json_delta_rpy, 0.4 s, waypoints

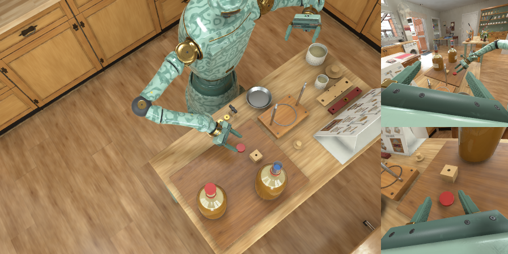R 524 -275 66, 67 42 -61, 52 -85 -1, 65. L 417 178 363, 45 -89 -7, -86 -41 -30, 110. Base. Camera 949 -731 1545, -39 20 -90, 62 78 -9

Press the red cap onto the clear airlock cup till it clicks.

{"right": {"position": {"x": 16.1, "y": 8.7, "z": -34.4}, "rotation": {"roll": 0.0, "pitch": -0.1, "yaw": 0.0}}, "left": {"position": {"x": 0.2, "y": 0.0, "z": 0.0}}, "base": {"forward": 0.2, "left": 0.0, "turn_left": 0.0}}
